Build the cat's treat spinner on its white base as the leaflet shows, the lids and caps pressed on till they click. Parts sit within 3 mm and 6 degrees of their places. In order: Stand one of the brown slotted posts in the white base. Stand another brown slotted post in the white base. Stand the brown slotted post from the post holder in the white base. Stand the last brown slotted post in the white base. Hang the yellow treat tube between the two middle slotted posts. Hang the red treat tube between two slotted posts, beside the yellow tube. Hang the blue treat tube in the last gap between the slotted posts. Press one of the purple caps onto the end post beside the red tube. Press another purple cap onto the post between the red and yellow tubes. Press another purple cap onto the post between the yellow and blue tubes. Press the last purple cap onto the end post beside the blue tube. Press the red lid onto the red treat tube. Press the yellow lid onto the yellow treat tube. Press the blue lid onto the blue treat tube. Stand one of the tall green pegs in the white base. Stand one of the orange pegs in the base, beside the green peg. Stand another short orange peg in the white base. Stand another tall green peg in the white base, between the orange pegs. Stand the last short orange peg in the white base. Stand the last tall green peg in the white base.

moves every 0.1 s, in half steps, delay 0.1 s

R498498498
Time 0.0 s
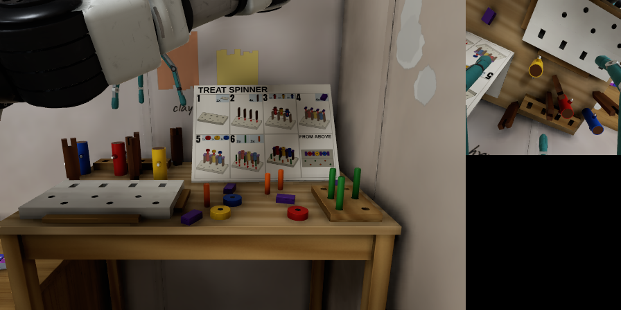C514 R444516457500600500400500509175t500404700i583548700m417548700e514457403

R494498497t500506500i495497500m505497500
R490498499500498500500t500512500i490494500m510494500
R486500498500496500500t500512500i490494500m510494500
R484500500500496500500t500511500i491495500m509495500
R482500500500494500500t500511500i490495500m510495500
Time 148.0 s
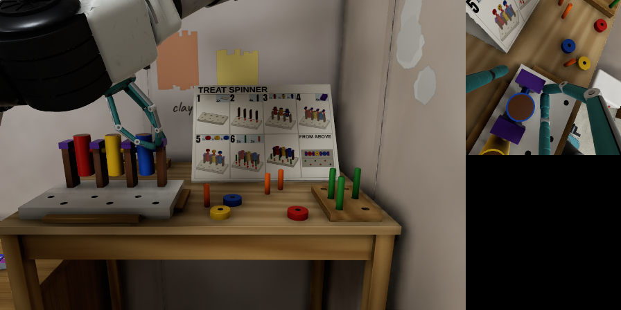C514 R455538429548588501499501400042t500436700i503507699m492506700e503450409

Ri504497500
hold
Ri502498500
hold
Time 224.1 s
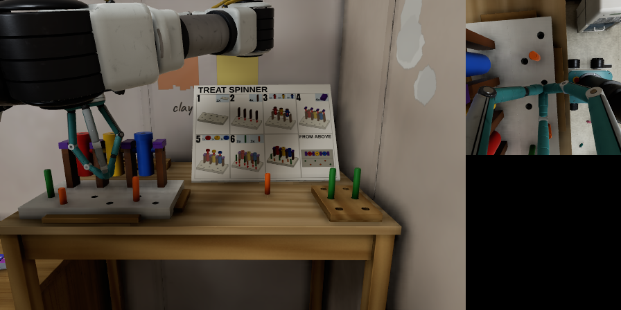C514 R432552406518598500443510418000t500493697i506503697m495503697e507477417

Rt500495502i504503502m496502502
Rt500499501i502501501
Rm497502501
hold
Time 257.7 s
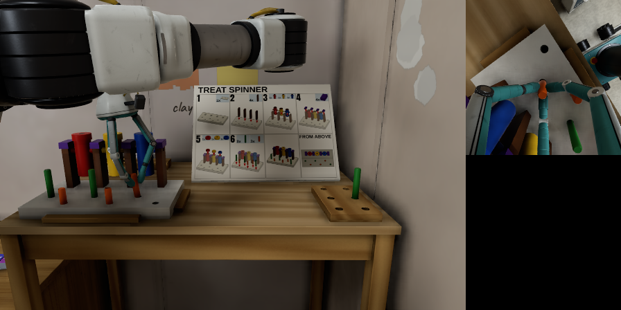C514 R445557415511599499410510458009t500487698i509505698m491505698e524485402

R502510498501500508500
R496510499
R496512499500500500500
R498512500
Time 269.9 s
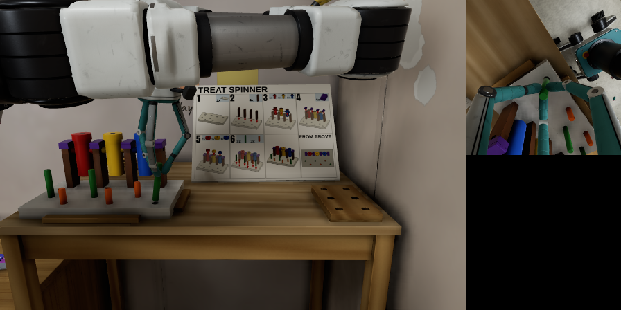C514 R462548405493600504409495458010t500491698i510505699m489506699e544488360

R502502498
R498500498501500494500
R488498498500500486500
R480498499501500480500
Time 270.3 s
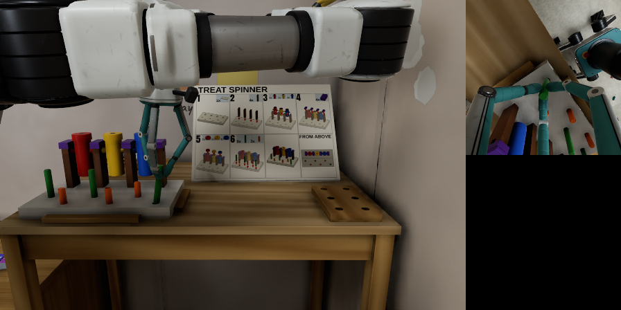C514 R463549405493600504409495458010t500491698i510505699m489506699e544488360

R478500501499500478500
R480502499499500480500
R482504498500500484500
R488506498499500490500
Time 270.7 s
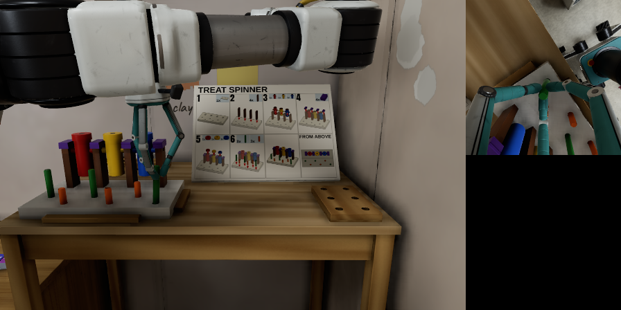C514 R460550406507600504409507458010t500491698i510505699m489506699e538485378

R492510497
R496510497500500498500
R498512498
R498512498
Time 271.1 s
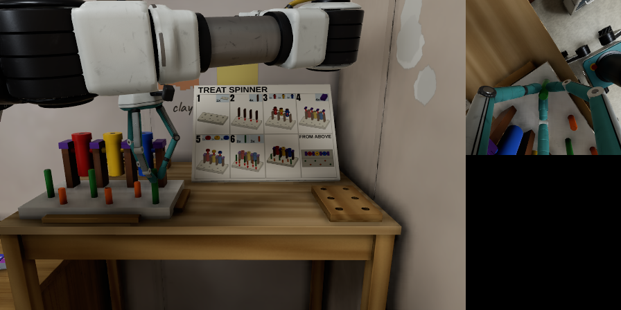C514 R459551406510599504410510458010t500491698i510505699m489506699e537485380

R496512497
R496512497
hold
hold
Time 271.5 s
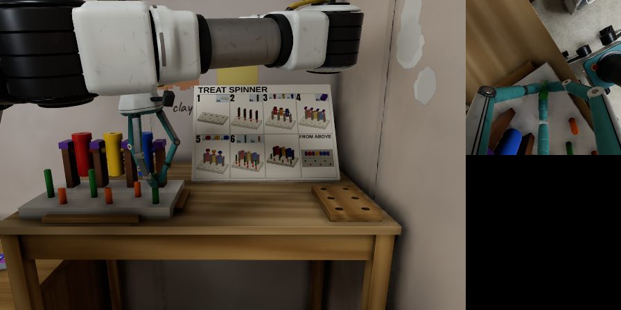C514 R459554405510599504410511458009t500491698i510505699m489506699e537486380

Ri489494495m511495496
Rt499507498i487493495m513494496
Rt499508498i486493495m514493495
Rt500507498i489494496m511495496
R498498498t500503499i496498498m504498498
R498494500t500499500i501500500m499500500
Rt500498500i501501500m499501500
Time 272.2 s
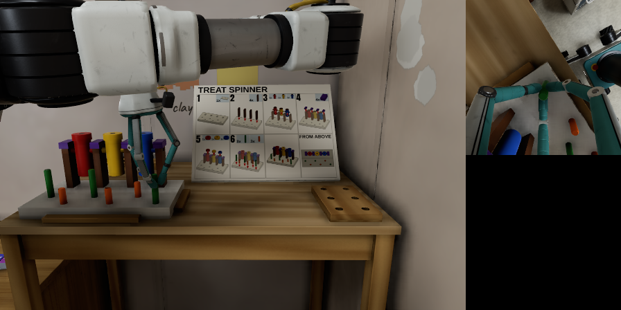C514 R459554405510599504410511458011t500490699i510506699m488506699e537486380

R498492500t500498500i501501500m498501500
R496492497t500498500i502501500m498501500
R496488497t500494500i505503500m496503500
R496480497t500493500i505503500m496503500
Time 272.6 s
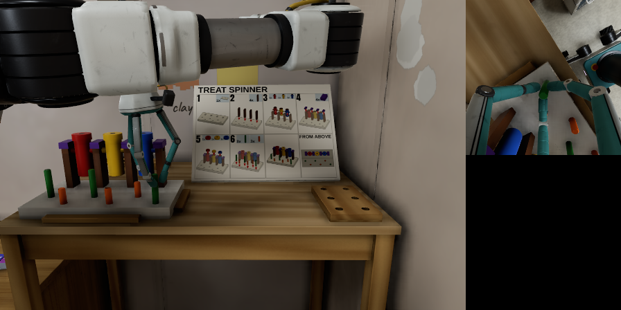C514 R459553406510599504410511458016t500487699i512507699m486507699e537486380

R498470498i504503500
R498460498t500497501
R498452498m500500501e504478486
R496462499
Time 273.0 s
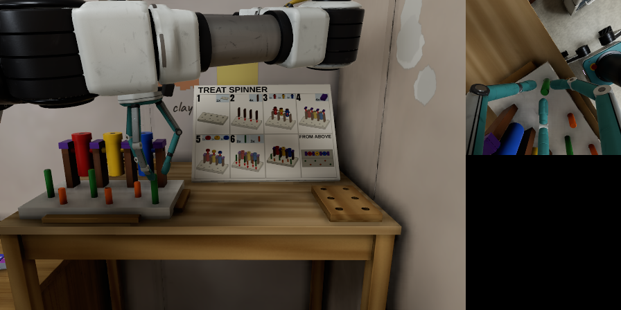C514 R459547405510599504410511458027t500480700i517510699m482510699e537483380

Ri501500500
hold
R498498498
hold
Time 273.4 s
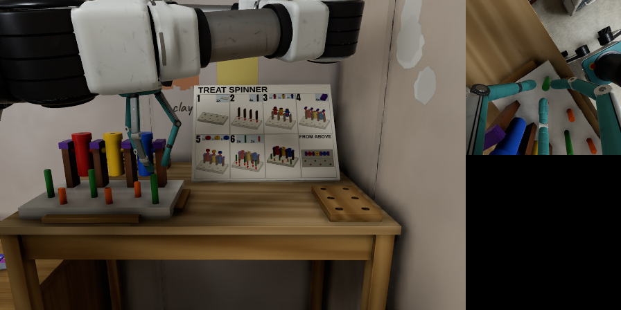C514 R459545406510599504410510458027t500480700i518510699m483510700e537481380

hold
hold
R496490499
R496478497
R496448497
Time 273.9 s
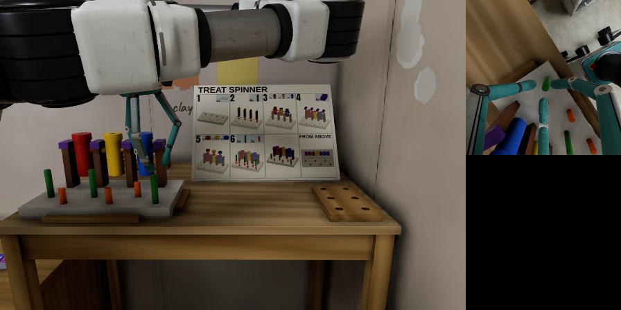C514 R459544406510599504410510458028t500480700i518510699m483510700e536481380

R498422498
R498402500
R498398500
R496396497
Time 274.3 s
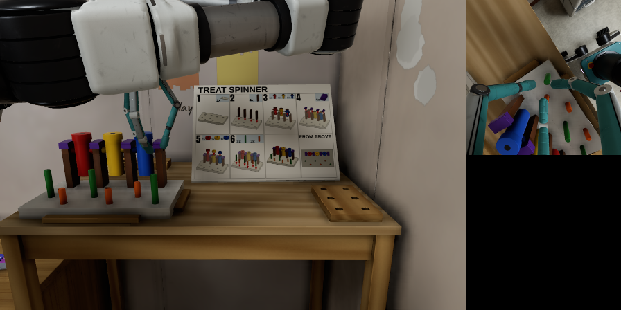C514 R459533406510599504410510458028t500480700i518510699m483510700e536477380

R496402497e492462497
R496432497
R498466498
hold
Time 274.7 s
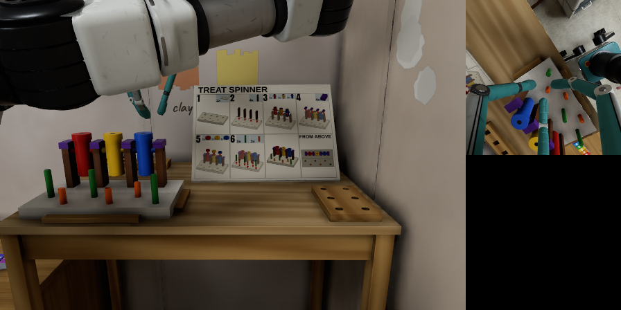C514 R459515406510599504410510458028t500480700i518510699m483510700e533469381

hold
R496498497
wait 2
R496500497
hold
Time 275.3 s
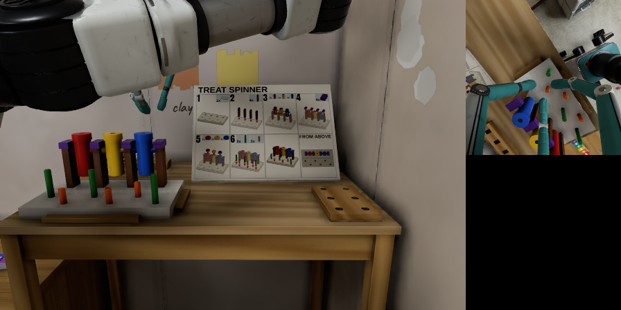C514 R459515405510599504410511458028t500480700i518510699m483510700e533469381

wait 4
R496498499
hold
hold
hold
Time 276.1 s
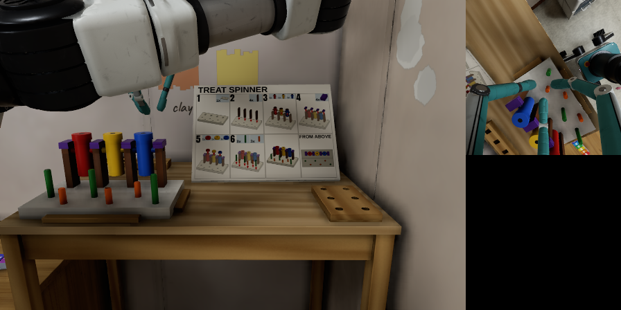C514 R459515406510599504410511458028t500480700i518510699m483510700e533469382

hold
hold
hold
hold
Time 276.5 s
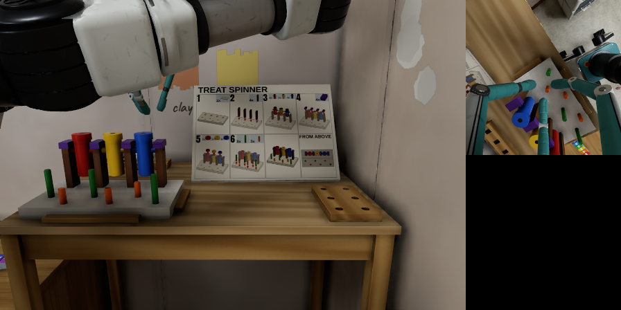C514 R459515406510599504410511458028t500480700i518510699m483510700e533469382

hold
hold
hold
hold
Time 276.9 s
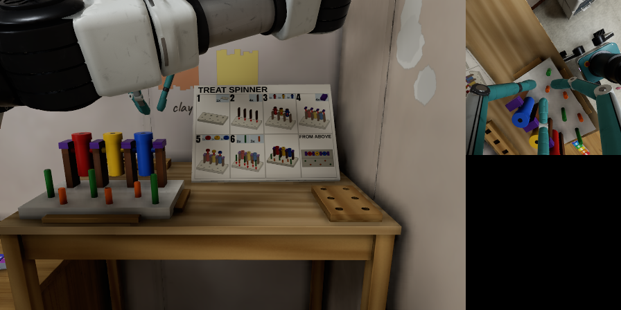C514 R459515406510599504410511458028t500480700i518510699m483510700e533469382

done
